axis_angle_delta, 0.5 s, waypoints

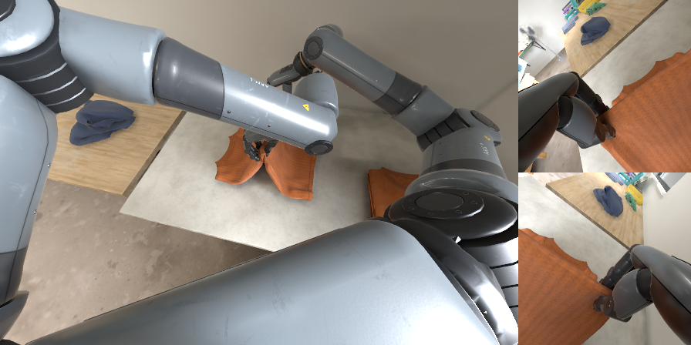R 596 -243 197, 0 2 -100, 57 82 2, 3, tips 16 31 124, 24 49 125, 6 51 125, -13 49 122. L 417 -125 198, 0 0 -100, -58 -82 0, 3, tips 15 -31 124, 24 -50 125, 6 -52 125, -13 -49 122. Base. Head -18 58. Camera 116 -22 587, 50 -16 -85, -31 -95 0

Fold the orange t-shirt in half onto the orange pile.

right position: 0.0 0.0 5.2; rotation: -0.07 0.75 0.65 0.1; gripper: 0.0; thumb: 0.6 4.2 -2.1; index: -0.2 -2.5 -1.3; middle: 0.0 -1.3 -0.7; ring: 0.0 -0.1 -0.1
left position: 0.0 0.1 5.1; rotation: 0.77 0.46 -0.43 0.1; gripper: 0.0; thumb: 0.7 -4.4 -2.2; index: -0.2 2.6 -1.4; middle: 0.0 1.2 -0.7; ring: 0.0 0.1 -0.1
base: 0.0 0.0 0.0
